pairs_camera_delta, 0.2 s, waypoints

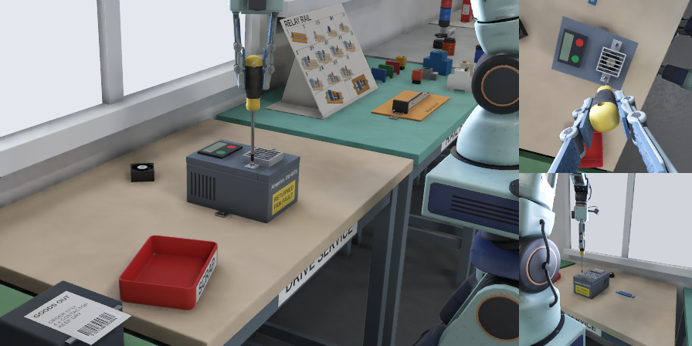R -11 -177 1314, -3 93 36, 100 0 7, 30. Base. Camera 593, 3 -93 -36

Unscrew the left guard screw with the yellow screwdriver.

position x=-1 y=+1 z=+1 rotation rx=-0.3 ry=+25.7 rz=+9.8 grip=-8 | base forward=+0 left=+0 turn_left=+0.0
